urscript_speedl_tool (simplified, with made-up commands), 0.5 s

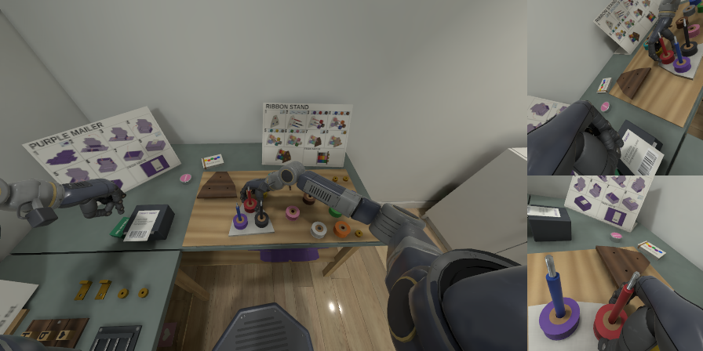R -53 592 397, -25 93 -27, -74 0 67, 48, tips 15 13 124, 24 75 126, 6 76 126, -11 43 56, -22 42 51. L -405 430 262, 0 100 0, -44 1 -90, 0, tips 21 -44 80, 18 -48 124, 6 -44 75, -10 -40 66, -23 -38 59. Base. Camera 641, 0 73 68, 100 0 0

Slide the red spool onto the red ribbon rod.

right: speedl(in_tool([-0.006, -0.023, -0.056, 0.00, 0.00, 0.00]), a=5)
right: rq_move(84)
right: set_thumb([0.000, -0.021, 0.000])
right: set_index([0.000, 0.024, 0.000])
right: set_middle([0.000, 0.025, 0.001])
right: set_ring([0.001, -0.005, 0.006])
right: set_little([0.000, -0.003, 0.006])
left: speedl(in_tool([0.000, 0.000, 0.000, 0.00, 0.00, 0.00]), a=5)
left: rq_move(255)
left: set_thumb([0.000, 0.000, 0.000])
left: set_index([0.000, 0.000, 0.000])
left: set_middle([0.000, 0.000, 0.000])
left: set_ring([0.000, 0.000, 0.000])
left: set_little([0.000, 0.000, 0.000])
set_base([0.000, 0.000, 0.000])
